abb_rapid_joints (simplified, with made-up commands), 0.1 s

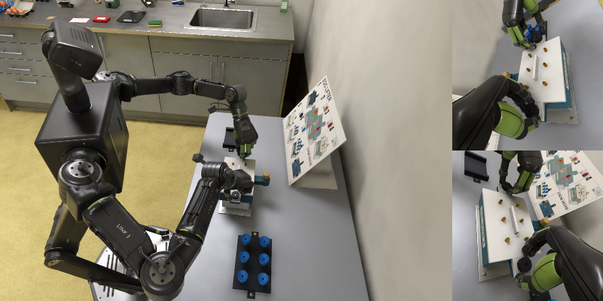R joints 71 53 -74 119 63 -64 31, 461 -134 120, -1 0 -100, 81 59 -1, 38, tips 15 20 124, 24 73 125, 7 74 125, -10 40 66, -22 39 60. L joints 67 32 -62 88 87 -71 -29, 518 63 118, 1 0 -100, -22 98 0, 17, tips 21 -31 124, 24 -66 125, 5 -60 124, -10 -42 58, -22 -41 53. Torso joints 452. Base. Camera 333 -746 938, 11 71 -70, 99 -14 1
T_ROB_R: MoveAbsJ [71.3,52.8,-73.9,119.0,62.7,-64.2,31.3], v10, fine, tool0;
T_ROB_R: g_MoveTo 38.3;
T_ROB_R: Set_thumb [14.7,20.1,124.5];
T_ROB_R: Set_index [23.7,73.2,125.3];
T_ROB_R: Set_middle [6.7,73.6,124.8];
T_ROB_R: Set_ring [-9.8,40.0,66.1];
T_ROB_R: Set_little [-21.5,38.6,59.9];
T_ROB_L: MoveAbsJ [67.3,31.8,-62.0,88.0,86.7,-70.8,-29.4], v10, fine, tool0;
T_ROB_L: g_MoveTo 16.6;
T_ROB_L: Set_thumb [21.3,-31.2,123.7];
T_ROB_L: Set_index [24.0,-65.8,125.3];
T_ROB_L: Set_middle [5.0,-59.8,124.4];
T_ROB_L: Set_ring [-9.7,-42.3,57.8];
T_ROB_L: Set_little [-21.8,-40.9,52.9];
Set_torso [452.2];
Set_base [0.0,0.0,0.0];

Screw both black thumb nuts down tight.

T_ROB_R: MoveAbsJ [71.4,52.9,-73.9,119.1,62.7,-64.2,31.4], v10, fine, tool0;
T_ROB_R: g_MoveTo 38.5;
T_ROB_R: Set_thumb [14.6,20.0,124.5];
T_ROB_R: Set_index [23.8,73.1,125.4];
T_ROB_R: Set_middle [6.7,74.1,124.8];
T_ROB_R: Set_ring [-9.8,40.1,65.9];
T_ROB_R: Set_little [-21.3,38.6,59.8];
T_ROB_L: MoveAbsJ [67.4,31.4,-62.1,87.7,87.5,-71.7,-30.6], v30, fine, tool0;
T_ROB_L: g_MoveTo 1.6;
T_ROB_L: Set_thumb [10.3,-53.2,114.7];
T_ROB_L: Set_index [22.0,-51.8,121.3];
T_ROB_L: Set_middle [5.8,-52.9,121.6];
T_ROB_L: Set_ring [-9.7,-42.5,57.3];
T_ROB_L: Set_little [-21.7,-41.6,52.5];
Set_base [-0.1,0.0,0.0];
